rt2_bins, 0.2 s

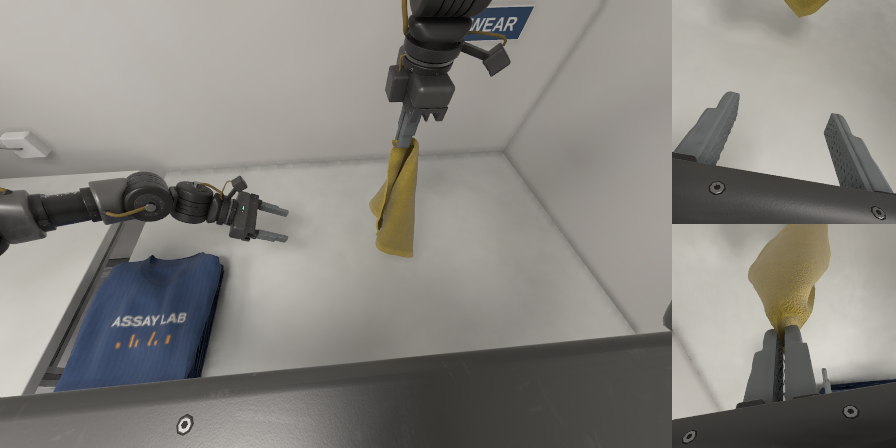R 478 -154 1189, 8 1 -100, -100 0 -8, 4. L 494 100 931, 1 -85 -53, -100 0 -1, 70. Base. Head -5 55. Camera 122 -6 1453, 57 -5 -82, -9 -100 0

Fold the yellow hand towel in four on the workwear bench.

0 127 131 129 128 128 128 255 128 127 128 124 129 129 93 128 128 128 128 128
